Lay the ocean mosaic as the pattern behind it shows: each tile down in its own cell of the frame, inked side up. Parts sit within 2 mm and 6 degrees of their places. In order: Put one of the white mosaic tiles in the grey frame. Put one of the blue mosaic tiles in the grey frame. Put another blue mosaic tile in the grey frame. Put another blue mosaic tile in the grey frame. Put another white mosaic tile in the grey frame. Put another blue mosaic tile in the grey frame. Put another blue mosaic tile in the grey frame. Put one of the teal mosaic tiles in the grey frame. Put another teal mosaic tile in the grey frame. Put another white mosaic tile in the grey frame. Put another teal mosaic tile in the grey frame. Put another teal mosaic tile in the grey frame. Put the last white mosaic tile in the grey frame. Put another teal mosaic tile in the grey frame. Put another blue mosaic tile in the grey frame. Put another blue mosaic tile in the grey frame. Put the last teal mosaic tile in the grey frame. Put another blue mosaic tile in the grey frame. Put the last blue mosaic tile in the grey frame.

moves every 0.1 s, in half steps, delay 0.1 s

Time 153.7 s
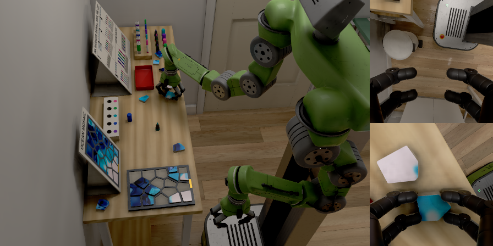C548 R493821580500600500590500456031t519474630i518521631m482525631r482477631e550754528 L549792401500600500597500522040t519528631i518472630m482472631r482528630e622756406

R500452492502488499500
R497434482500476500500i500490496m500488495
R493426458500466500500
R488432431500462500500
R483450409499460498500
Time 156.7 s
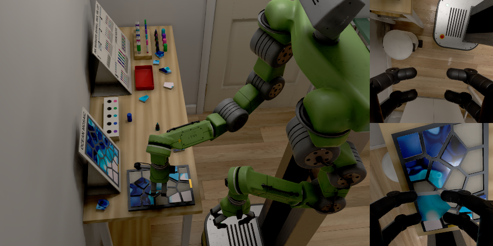C548 R488805437500600501501499600031t519474631i518521631m482525631r482477631e550749482 L549792401500600500598500522040t519528631i518472630m482472631r482528630e622756406

R502512491
R502504499498498501500i500491497
hold
hold
hold
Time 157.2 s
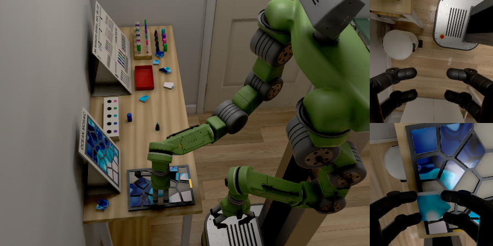C548 R489807435500600500496500600031t519474631i518521631m482525631r482477631e550750481 L549792401500600500597500522040t519528631i518472630m482472631r482528630e622756406

hold
R501498502
hold
R501498504
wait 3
R500512500
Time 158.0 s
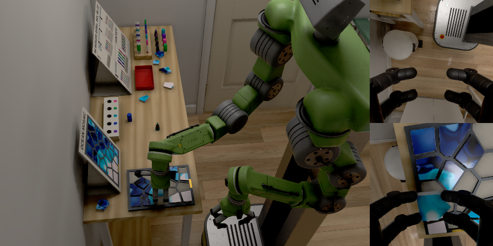C548 R489807435500600500496500600031t519474631i518521631m482525631r482477631e550750482 L549792401500600500597500522040t519528631i518472630m482472631r482528630e622756406

R499526498
R502538499
R502540499
R502536499
R502526501
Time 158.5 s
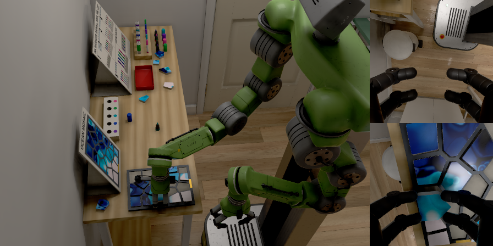C548 R488816435500600501497499600031t519474631i518521631m482525631r482477631e550752481 L549792401500600500598500522040t519528631i518472630m482472631r482528630e622756406

R502518501
R501510502
R501506502
R502504501t500505498i500493497m500491496r500508497
R502502501t500502499i500498499m500497499r500503499
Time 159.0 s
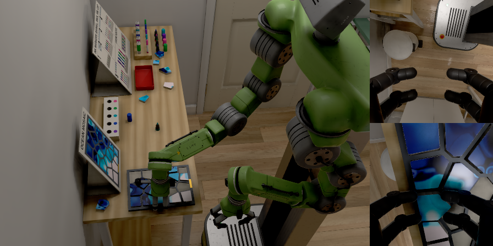C548 R488819435500600500497500600031t519474631i518521631m482525631r482477631e550753481 L549792401500600500598500522040t519528631i518472630m482472631r482528630e622756406

R502502501t500499500i500501500m500501500r500499500
Rt500498500m500502500
Rt500498500i500503501m500503500r500498500
Rt500497500i500504501m500503500r500497500
Rt500496500i500509501m500505500r500494500
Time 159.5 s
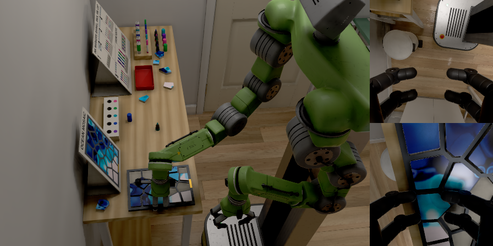C548 R488820435500600500496500600034t519472631i518521630m482527631r482475631e550753481 L549792401500600500597500522040t519528631i518472630m482472631r482528630e622756406

Rt500498500i500511501m500503500
Ri500511501
Ri500509501
Rt499501500i500507501
R501494502
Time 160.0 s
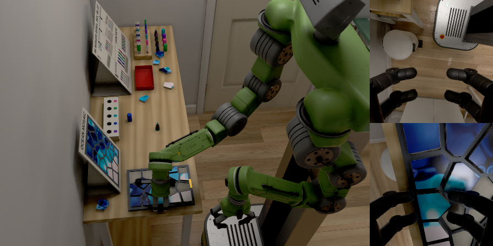C548 R488820435500600500496500600046t519470631i518532630m482530631r482470631e550753481 L549792401500600500597500522040t519528631i518472630m482472631r482528630e622756406

R501486502
R501476502i500500501
R501466504500502500500t500498500i500498500m500502500r500498500
R498460523500512500500
R492460548500524500500r500498500
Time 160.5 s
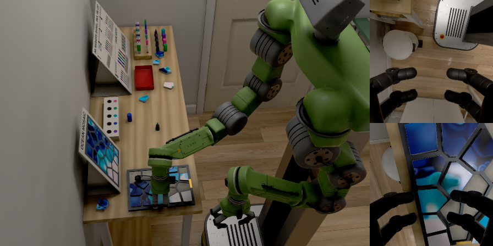C548 R488813437500600500500500600048t518469631i518533631m482531631r482469631e550752482 L549792401500600500598500522040t519528631i518472630m482472631r482528630e622756406

R487470576500534500500i500499500
R483480595500540500500
R482490604500542500500
R480494606502542499500
R480498606502542499500
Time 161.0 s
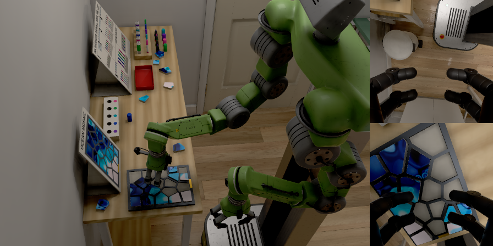C548 R483808461500600500534501594048t518468631i518532631m482532631r482468631e554753492 L549792401500600500597500522040t519528631i518472630m482472631r482528630e622756406

R482496604502542499500
R482498606502542499500
R480498606502542499500
R480498606502542499500
R482498604502542499500
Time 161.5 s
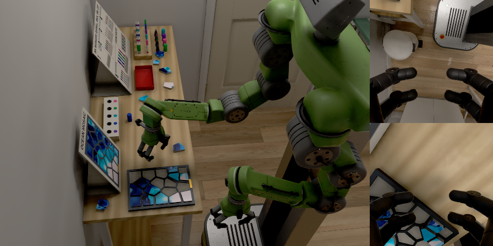C548 R478808488500600499567500574048t518468631i518532631m482532631r482468631e554753499 L549792401500600500597500522040t519528631i518472630m482472631r482528630e622756406

R482498604502542499500
R480496604502542501500
R480496604502542501500
R482496604502542499500
R482496606502540499500
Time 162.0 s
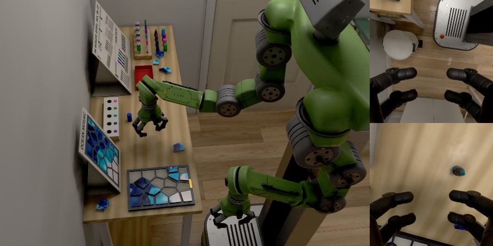C548 R473807516500600500590500543048t518468631i518532631m482532631r482468631e549752506 L549792401500600500598500522040t519528631i518472630m482472631r482528630e622756406

R480496604502540501500
R482496604502542501500
R482496604501542502500
R482496604501542502500
R482496604502542499500
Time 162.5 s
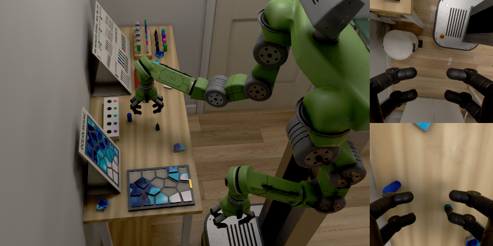C548 R467807544500600499600500506048t518468631i518532631m482532631r482468631e539749517 L549792401500600500598500522040t519528631i518472630m482472631r482528630e622756406

R482496604502542499500
R481498600502540501500
R483502587502534501500
R487506569502528501500
R494512547502522501500
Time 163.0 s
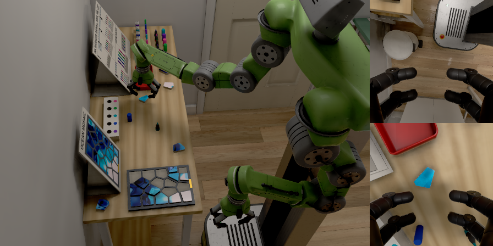C548 R463808569501600500596499473048t518468631i518532631m482532631r482468631e529742530 L549792401500600500597500522040t519528631i518472630m482472631r482528630e622756406

R496512526502514501500
R498508509501506502500
R500500500501502502500
hold
hold
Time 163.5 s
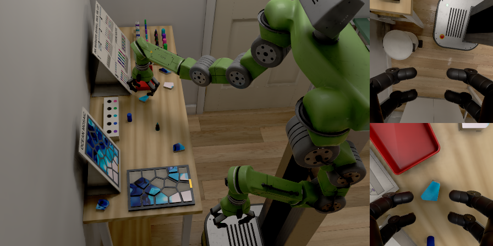C548 R462810572500600500594500466048t518468631i518532631m482532631r482468631e528741532 L549792401500600500597500522040t519528631i518472630m482472631r482528630e622756406

hold
R502498499
hold
R501498498
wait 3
R501512498500504500500
R501526498500508500500
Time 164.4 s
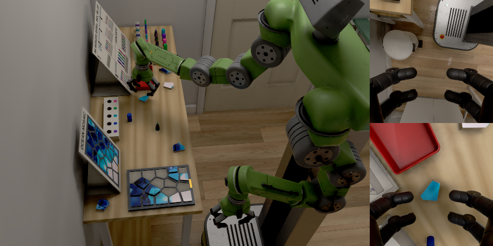C548 R462810572500600500594500466048t518468631i518532631m482532631r482468631e528741532 L549792401500600500597500522040t519528631i518472630m482472631r482528630e622756406

R501536498500508500500
R499538498501506502500
R499536498
R501530498
R501518498
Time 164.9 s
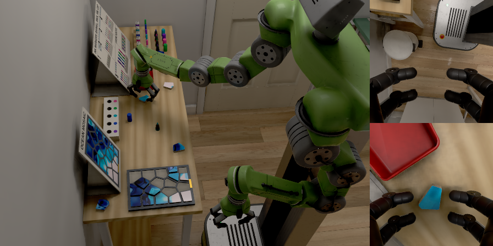C548 R462820572500600500592500461048t518468631i518532631m482532631r482468631e526741533 L549792401500600500597500522040t519528631i518472630m482472631r482528630e622756406

R504510499
R502504499
hold
hold
Rt500502500i500497500m500498500r500502500
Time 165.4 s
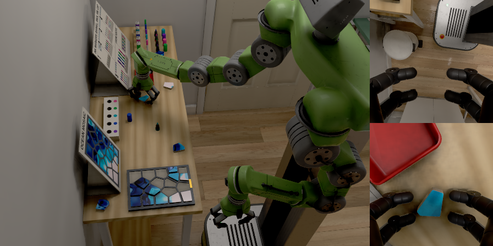C548 R462822572500600500592500461048t518468631i518532631m482532631r482468631e526742533 L549792401500600500597500522040t519528631i518472630m482472631r482528630e622756406

Rt500504500i500495500m500495500r500505500
Rr500505500
Rt500506500i500495500m500495500r500505500
Ri500495500m500495500r500505500
Rt500504500i500495500m500495500r500505500
Ri500495500m500495500r500505500
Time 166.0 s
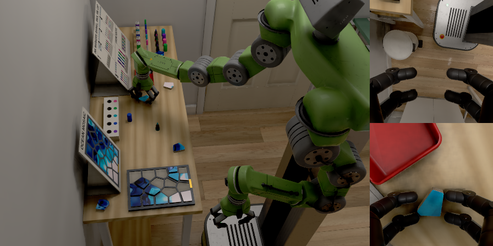C548 R462822572500600500592500461033t518476631i518525631m482525631r482475631e526742533 L549792401500600500598500522040t519528631i518472630m482472631r482528630e622756406

Rt500502500i500495500m500495500r500505500
Rt500502500i500495500m500495500r500505500
Rt500503500i500494500m500495500r500500499
Rt500504500i500500499m500495500r500499500
Rt500504500m500495500
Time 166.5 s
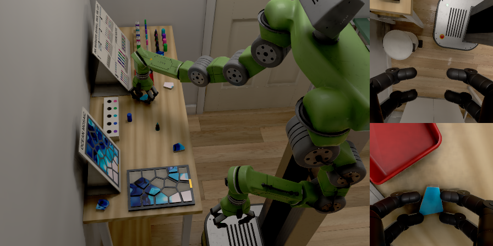C548 R462822572500600500592500461023t518479631i518518631m482517631r482480631e526742533 L549792401500600500598500522040t519528631i518472630m482472631r482528630e622756406

Rt500504500i500502500m500495500
Rt500504500m500495500
Rt500504500m500495500
Rt500498500m500495500
Rm500494500
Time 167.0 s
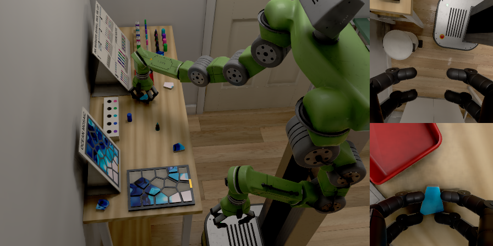C548 R462822572500600500592500461020t518484631i518521631m482510631r482479631e526742533 L549792401500600500598500522040t519528631i518472630m482472631r482528630e622756406

Rt500499499m500497499
Rt500504498i500495498m500497497r500504498
Rt500506497i500492496m500495495r500508496
Rt500506498i500491496m500495496r500509496
Rt500504498i500493497m500498499r500505498
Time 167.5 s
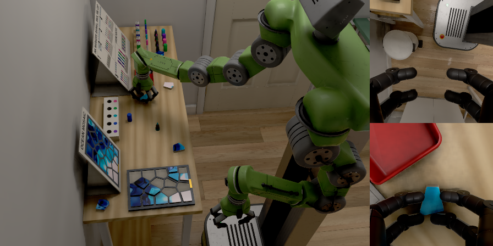C548 R462822572500600500592500461020t518484630i518520631m482504628r482482629e526742533 L549792401500600500598500522040t519528631i518472630m482472631r482528630e622756406

hold
hold
hold
R502494499
R502490499
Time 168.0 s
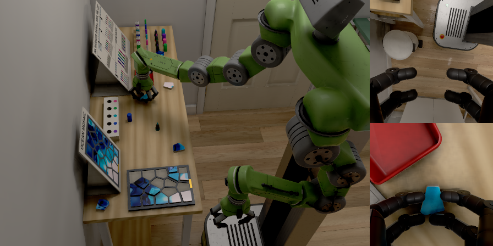C548 R462822572500600500592500461020t518484630i518520631m482503628r482483629e526742533 L549792401500600500597500522040t519528631i518472630m482472631r482528630e622756406

R502482499502500499500
R503474495
R503456487500506500500
R501444473500514500500
R502444444500520500500t500504498i500491496r500503499
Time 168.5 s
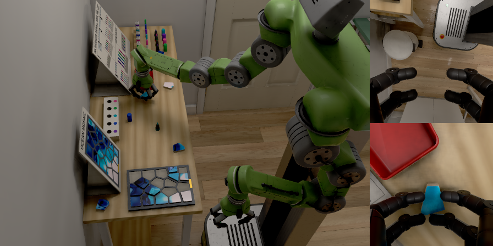C548 R462815571500600501591501458020t518484630i518520631m482503628r482483629e528743531 L549792401500600500597500522040t519528631i518472630m482472631r482528630e622756406

R503454417499524498500i500490495m500498499r500504498
R505470400499526498500t500505497i500489495r500505498
R505484393498526499500t500506497i500489494m500497499
R511494390498524499500
R513498391499524498500i500489495m500498499
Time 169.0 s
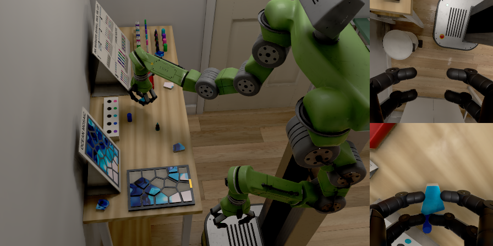C548 R462807548500600501580501440020t518484630i518520631m482503628r482483629e535749518 L549792401500600500598500522040t519528631i518472630m482472631r482528630e622756406

R517500392500526500500
R520500394498526501500
R522500395498524499500
R524500395498524499500
R529500395500526500500
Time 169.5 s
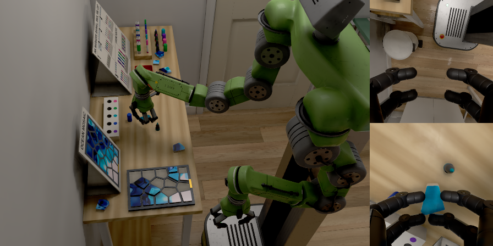C548 R467807520500600501564501423020t518485630i518520631m482502628r482483629e543754507 L549792401500600500598500522040t519528631i518472630m482472631r482528630e622756406

R533500396498526501500
R536500400498524499500
R538500401498524499500
R540500401498524501500
R543500402498526501500
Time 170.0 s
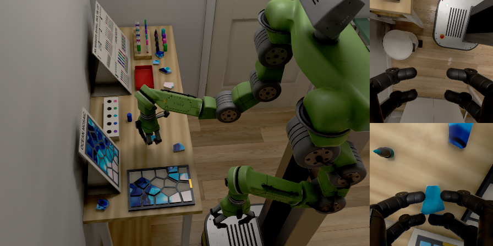C548 R475807493500600501545501410020t518485630i518520631m482502628r482483629e552758499 L549792401500600500597500522040t519528631i518472630m482472631r482528630e622756406

R547500403498526499500
R550500404499524498500
R551498408500524500500
R551500410498524501500
R548500423498522499500
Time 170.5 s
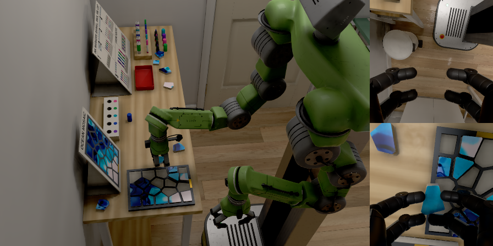C548 R488807467499600501523502403020t518485630i518520631m482502628r482483629e559760494 L549792401500600500598500522040t519528631i518472630m482472631r482528630e622756406

R542498439498518499500
R530500457498512499500
R520500472498508499500
R511498485t500504497i500492496m500502501r500502500
hold
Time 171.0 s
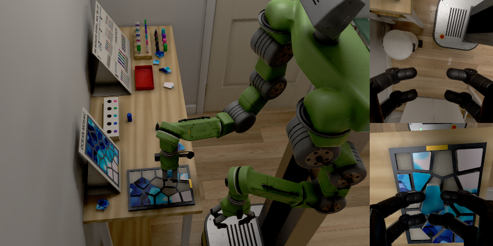C548 R496807454500600501510501401020t518485630i518520631m482502628r482483629e561761492 L549792401500600500598500522040t519528631i518472630m482472631r482528630e622756406

Ri500491495
R501500502
R501500502500502500500m500498499
R499500502500512500500
R497498505501524502500
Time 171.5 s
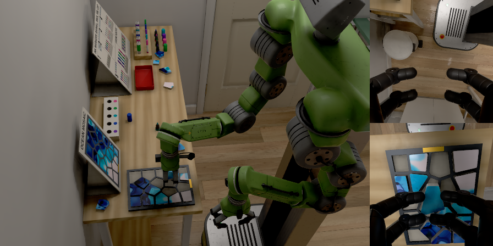C548 R496807454501600500509500400020t518484630i518520631m482503628r482483630e560761492 L549792401500600500597500522040t519528631i518472630m482472631r482528630e622756406

R498498507501534502500
R496498507500540500500
R495498505500534500500
R497498505500524500500t500505497i500490495m500499499r500504498
R501500502500512500500i500491495r500503498
